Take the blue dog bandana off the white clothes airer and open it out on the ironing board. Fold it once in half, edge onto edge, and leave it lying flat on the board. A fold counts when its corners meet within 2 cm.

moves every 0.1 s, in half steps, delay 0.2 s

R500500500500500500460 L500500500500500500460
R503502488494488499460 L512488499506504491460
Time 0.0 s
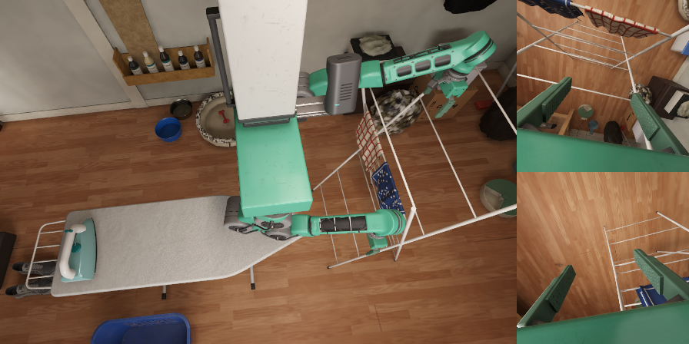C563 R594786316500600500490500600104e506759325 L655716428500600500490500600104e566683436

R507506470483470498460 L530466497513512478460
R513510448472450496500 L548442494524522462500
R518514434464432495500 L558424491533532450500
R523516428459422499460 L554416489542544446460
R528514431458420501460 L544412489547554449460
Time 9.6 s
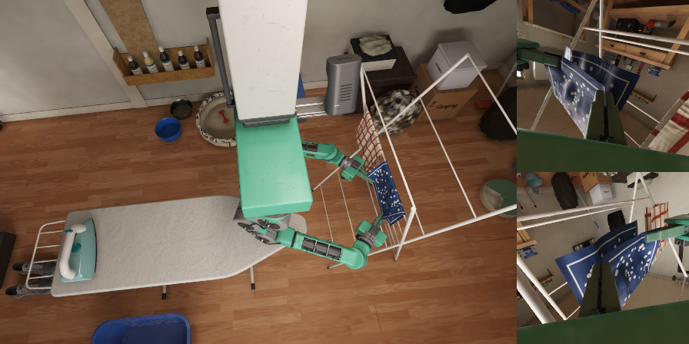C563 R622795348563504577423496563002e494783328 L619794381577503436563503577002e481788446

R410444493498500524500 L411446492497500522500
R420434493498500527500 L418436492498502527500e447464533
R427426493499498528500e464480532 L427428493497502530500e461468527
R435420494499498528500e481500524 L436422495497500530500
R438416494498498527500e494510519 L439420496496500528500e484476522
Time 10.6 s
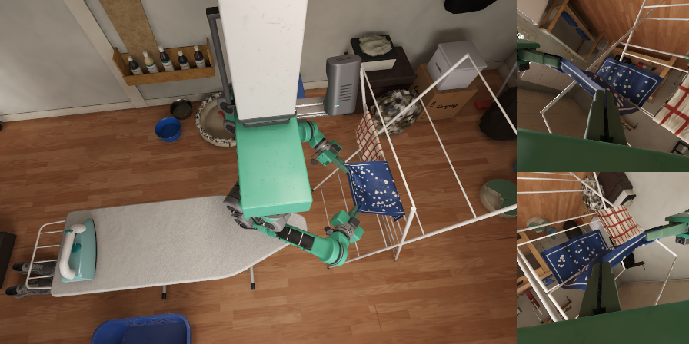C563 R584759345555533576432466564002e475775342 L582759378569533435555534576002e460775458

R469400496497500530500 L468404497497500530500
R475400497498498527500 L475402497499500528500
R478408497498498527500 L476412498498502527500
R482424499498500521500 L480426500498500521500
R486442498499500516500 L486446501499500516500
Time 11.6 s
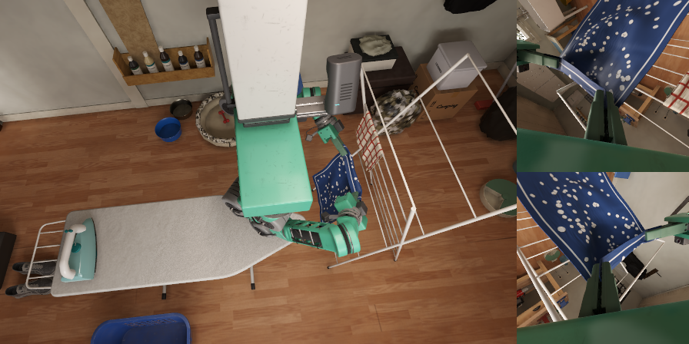C563 R574725344540552575446447565002e495763330 L571725377554552434540553575002e486767446

hold
B500500502
B499500505
B499500509
B498501512
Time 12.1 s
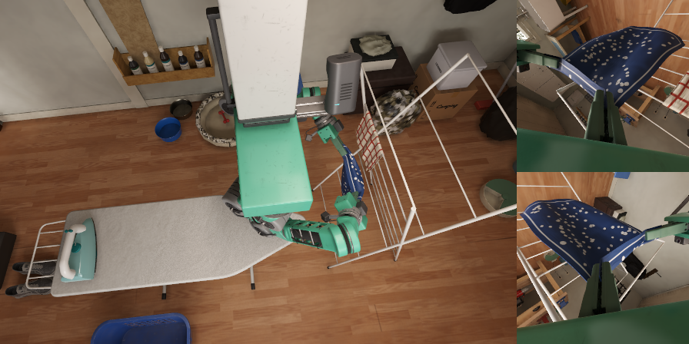C563 R574725344540552575445447565002e496763330 L571725377554552434540553575002e485767446

B498501516
B497501520
B496500524
B495501528
B495501532
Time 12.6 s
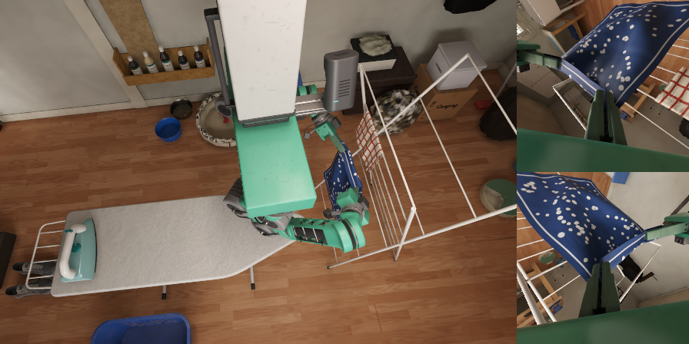C563 R575725349535552578442447562002e497763330 L570725382558552437536553577002e481767445

B495501536
B495501538
B494501542
B493502546
B492502550
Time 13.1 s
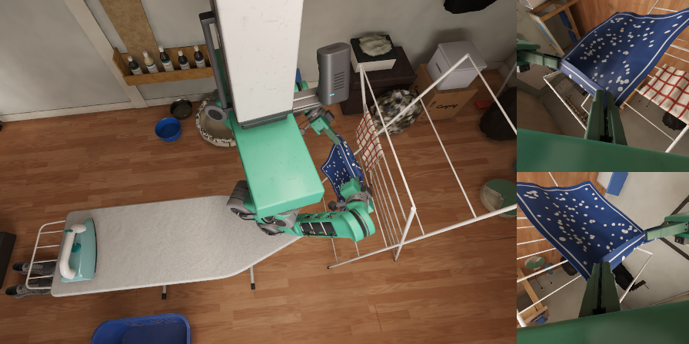C563 R576725359525552581435447554002e501763331 L567725391565552445526553581002e471767443

B492502551
B492501555
B491501558
B491502562
B490502565
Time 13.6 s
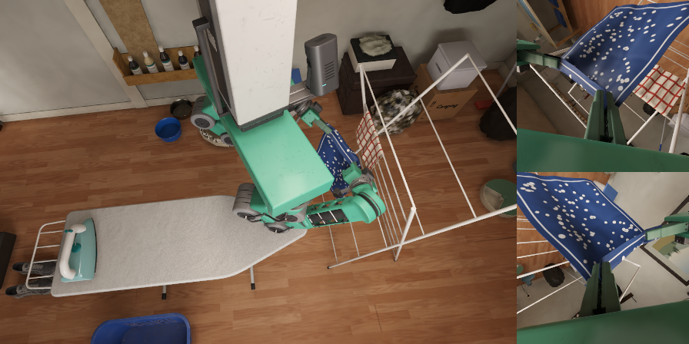C563 R575725375510552585426447541002e507763333 L560725405574552458510553584002e457767438

B490502568
B490502569
B489502572
B489502574
B488502576
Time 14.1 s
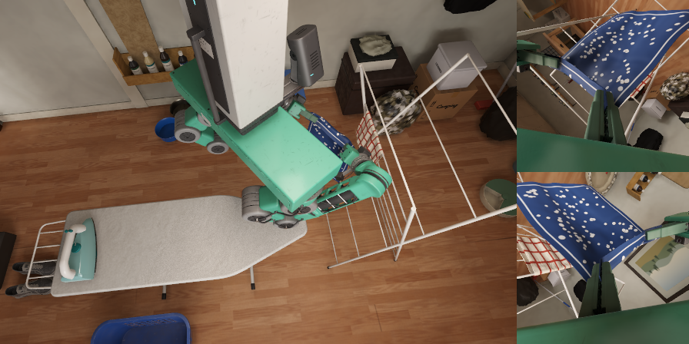C563 R570725394489552584418447522002e514763337 L548725420582552477490553584002e440767427

B488502579
B488502580
B488502582
B487502584
B487502585
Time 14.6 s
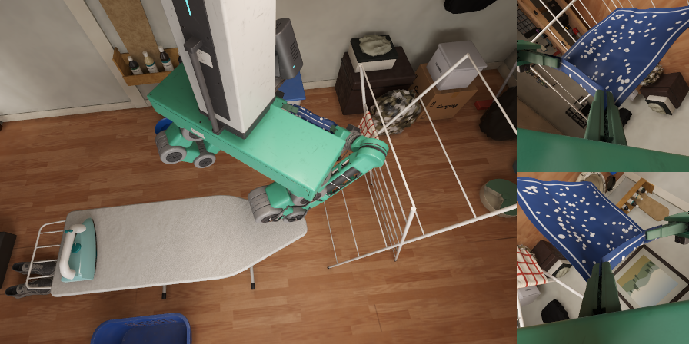C563 R556725417463552577415447495002e521763345 L527725434585552504464553577002e421767406

B487502586
B487502587
B487502588
B486502590
B486502591
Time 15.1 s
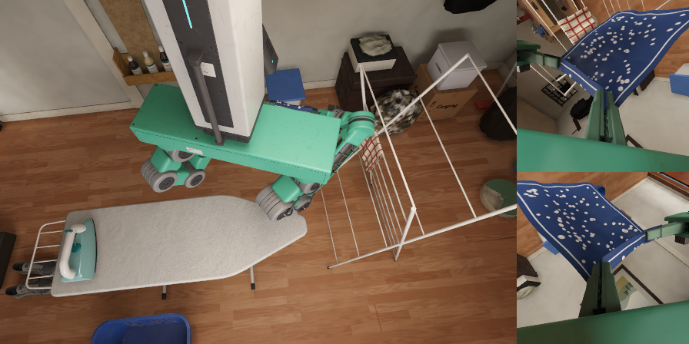C563 R538725432443552563420447471002e525763353 L506725441581552528444553563002e413767386

B486502590
B487502590
B487502590
B487502590
B486502592
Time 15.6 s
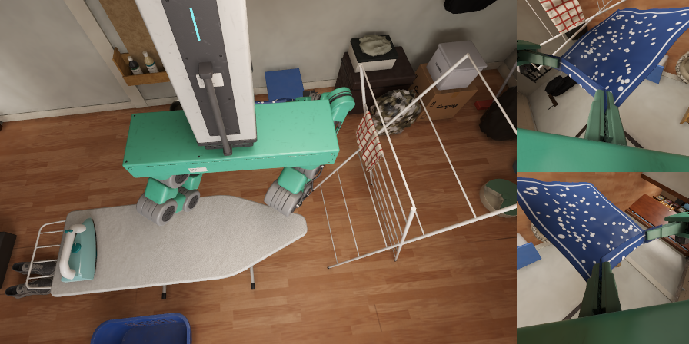C563 R513725443425552541434447447002e526763364 L480725441567552553426553541002e410767359

B486503591
B486503590
B487502589
B487502588
B487502588
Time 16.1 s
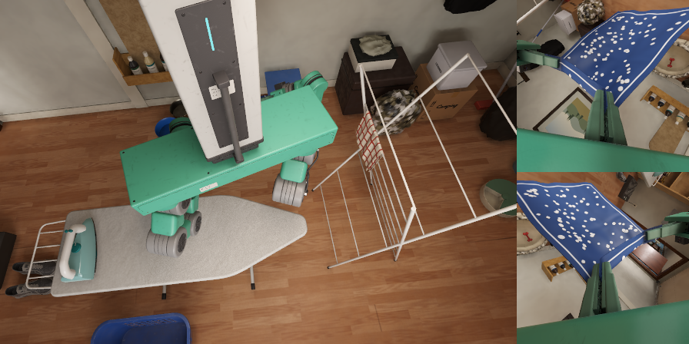C563 R486725445416552514455447428002e524763375 L455725432546552572416553515002e415767332

B486502587
B487502585
B487502585
B488502583
B488502579
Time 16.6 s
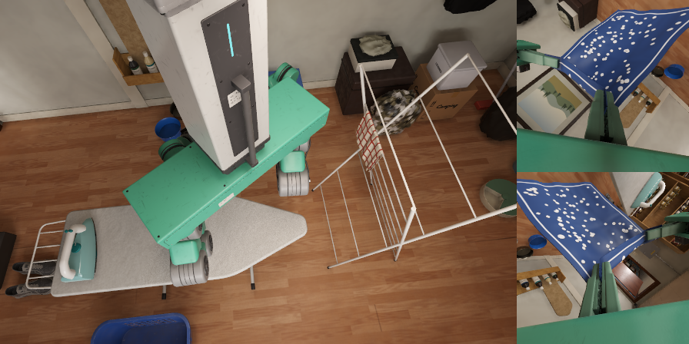C563 R460725439416552487480447418002e519763384 L435725417521552583416553488002e429767309

B488502578
B488502576
B489502575
B490502572
B490502569
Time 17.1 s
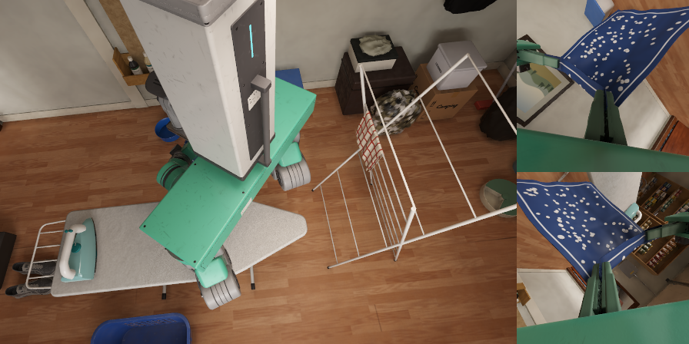C563 R440725426423552464504447415002e512763390 L422725398496552585423553464002e448767293

B490502566
B490502564
B491502560
B491501558
B492501555
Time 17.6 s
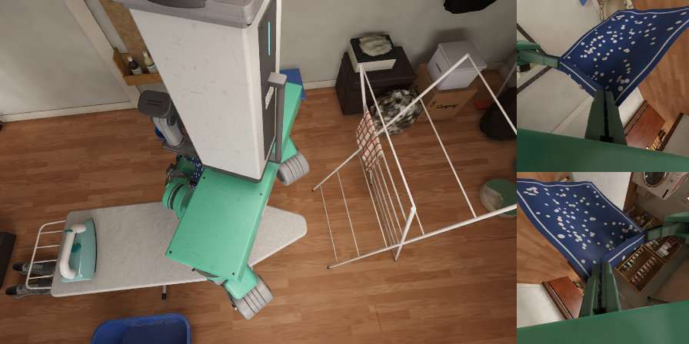C563 R426725411434552446525447419002e504763394 L416725379476552582434553447002e466767284

B492501552
R500500500500500500500 B493502548
B494500545
B494499542
B494499538
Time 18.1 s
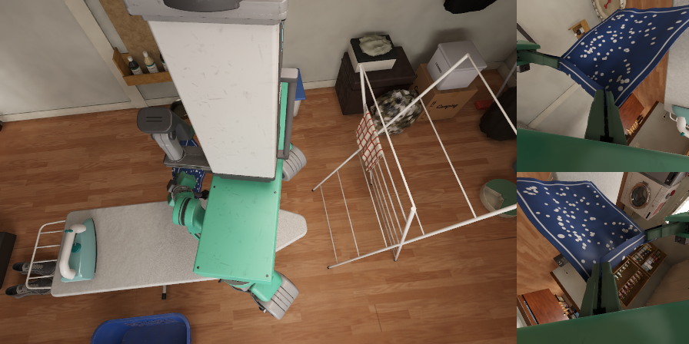C563 R418725398446552434540447425002e498763396 L414725364460552575446553435002e483767280

B495499535
B496499531
B496500527
B496500524
B497500520
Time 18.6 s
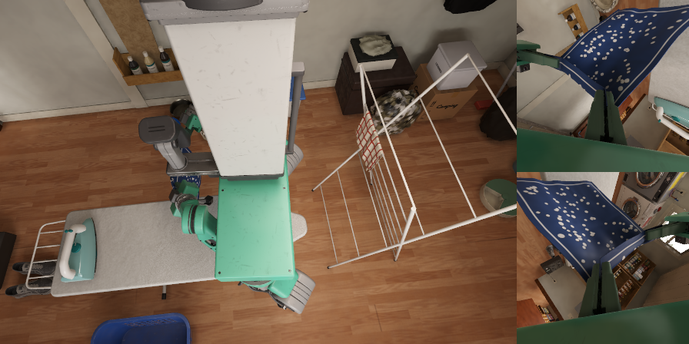C563 R413725388456552427550447431002e492763397 L414725355450552569455553428002e496767281

B498500516
B499500512
B499500508
B499500505
hold
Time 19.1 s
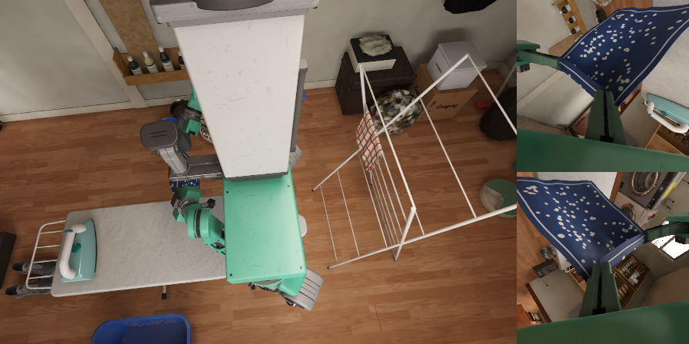C563 R412725384460552425554447434002e490763397 L415725350446552566459553426002e500767281

hold
hold
R496500498 L496500498
R478500484 L478500484
R454500469500500497500 L453498468500500497500
R428498451 L428498451
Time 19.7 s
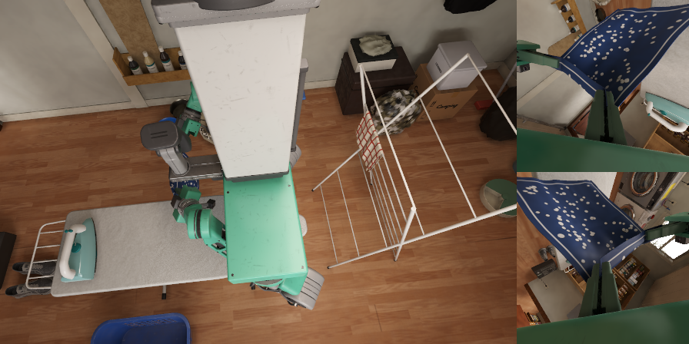C563 R412725383460552425554447434002e490763397 L415725350446552566459553425002e500767281

R413496441500500497500 L413498441499498496500
R406496436500500497500 L405498434499498496500
R403496435 L404496432e428480504
R402496434500502497500 L404496432500500497500e419486499
R402496434 L405496434500498497500e418482492
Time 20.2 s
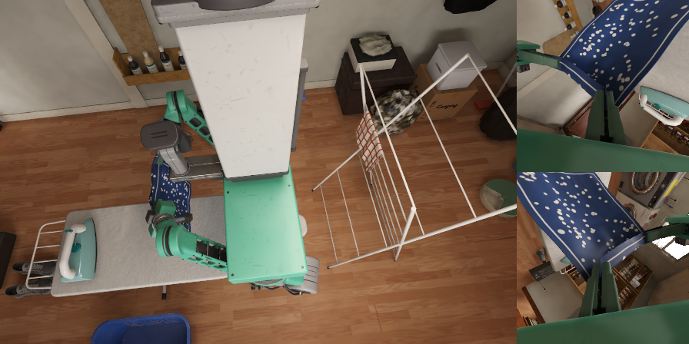C563 R392725370462554425552446434002e474766404 L395725336448554566461554425002e491763285

R402494434500500497500 L404496432500498497500e422476489
R402498434499500496500e417482483 L404498432499498496500e425472484
R403498435e420480478 L403498435e427466480
R403500435499502496500 L406500436499498496500
R403500438 L406500436501498494500
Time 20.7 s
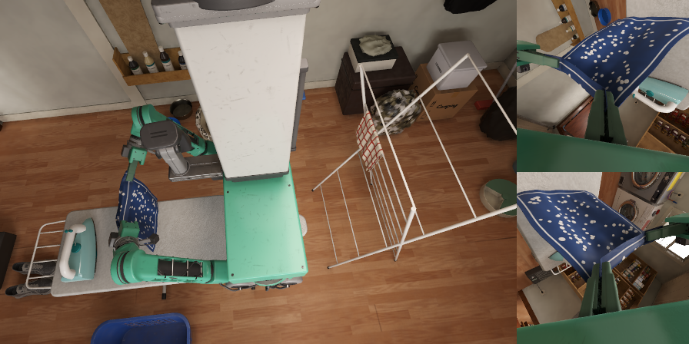C563 R368724353464556425550444434002e453762401 L371724319450556566463556426002e471757283

R401502439499500496500 L404502440501498494500
R404508450499500496500 L404508450501500494500
R409516463 L408516462
R414528480500502497500 L416528478500498497500
R421538492 L423538491
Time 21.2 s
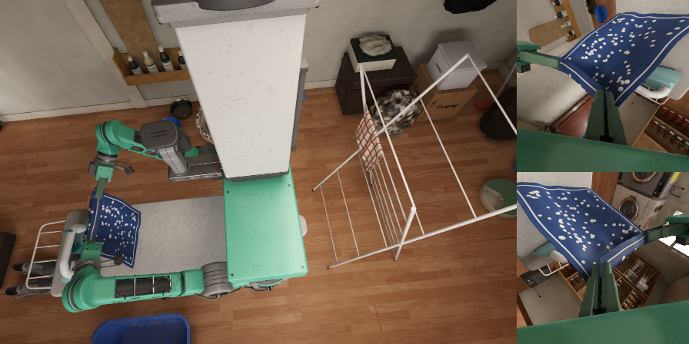C563 R344725338466557425548442434002e436753395 L347725304453558567465558426002e453747276

R446554501500500497500 L446556501500498497500
R476570505499500496500 L478572504499498496500
R518580507501502494500 L519582506500498493500
R550580507500502493500 L552580506500500493500
R570578507501500492500 L570578507501500492500
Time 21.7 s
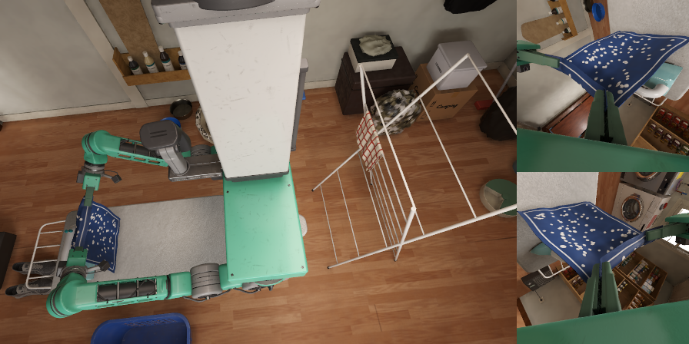C563 R331738336468559426546441434002e429751394 L334737302454559566468559426002e445744275

R573578507501498492500 L576576508501500492500
R573574507501498492500 L573576507500500490500
R575574506502500489500 L573574507502500489500
R575572506500500487500 L572572506502500489500
R575572506502498489500e570540510 L575574506502500489500
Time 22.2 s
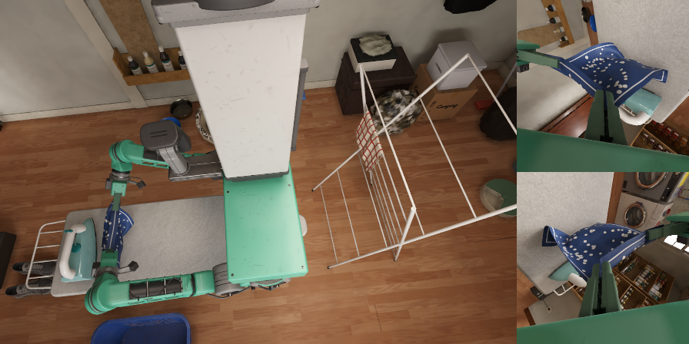C563 R348757338472561426542439433002e445765396 L352757304458562567472561426002e460757277

R572574506500498490500e571538511 L573574507500502490500
R573572507500500490500e574536509 L573574507500502490500e538520507
R576572508500500490500 L576572508500500490500
R578570506500500490500 L578570506503498490500
R579570505502500489500 L580568507502500489500
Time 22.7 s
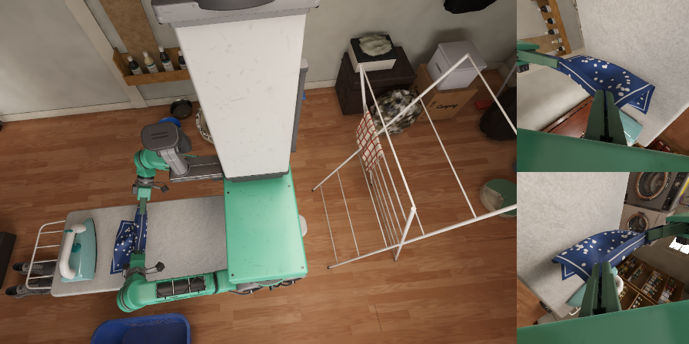C563 R367775340477564427536436432002e464775398 L370775306465565567477564427002e478766280

R579566505502500489500 L579564505502502489500
R576556508502498489500 L578556506500500490500
R573544507501498492500 L573546507501500492500
R570536507500500493500 L570536507500500493500
R572534506501500494500 L570532507501500494500
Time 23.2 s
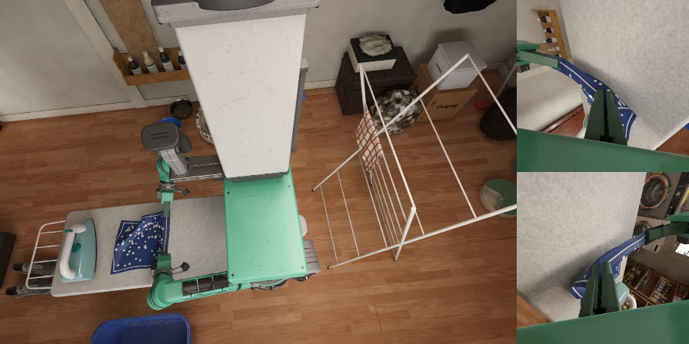C563 R387791342483567427531434432002e484779401 L390791308469567568483566427002e498770284

R572530506501500494500 L572530506501500494500
R572530506501500494500 L572530506502500493500
R570528507500500493500 L572528506501500492500
R569524505500500493500 L570524507501500492500
R559516505 L559516505
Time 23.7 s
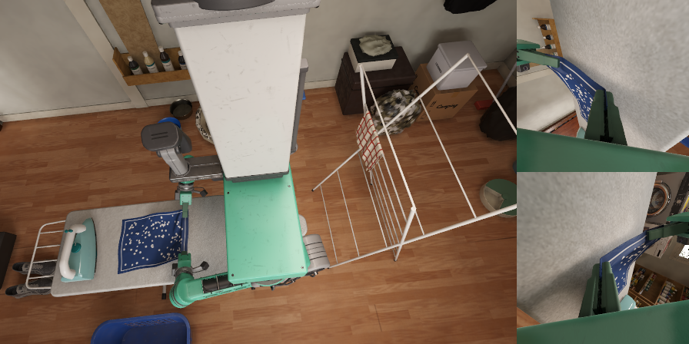C563 R405799343486568428527433431002e503778405 L408799310473568568487568428002e515769289

R549510505500500497500 L549510505
R535504503 L535506503
R527502502 L527504502
hold
R506502501
